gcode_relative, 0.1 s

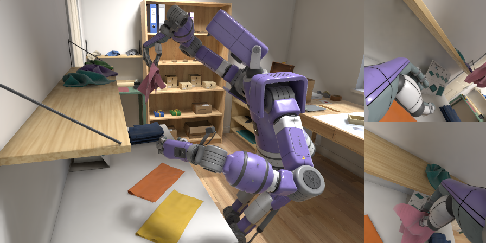R 509 -61 1313, 0 0 -100, 98 -18 0, 0, tips 12 35 125, 22 49 125, 1 51 126, -13 48 122. L 449 201 1080, 0 -98 -17, -100 0 -1, 38, tips 15 -20 124, 21 -73 125, 4 -73 125, -13 -74 122. Base. Camera 535 1063 1460, -13 -93 -33, -99 13 2

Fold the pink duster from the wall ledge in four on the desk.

T1 G91 G1 X0.0 Y0.0 Z0.0 A0.0 B0.0 C0.0 S0.2
M100 (base) 1.3 -16.0 -1.6
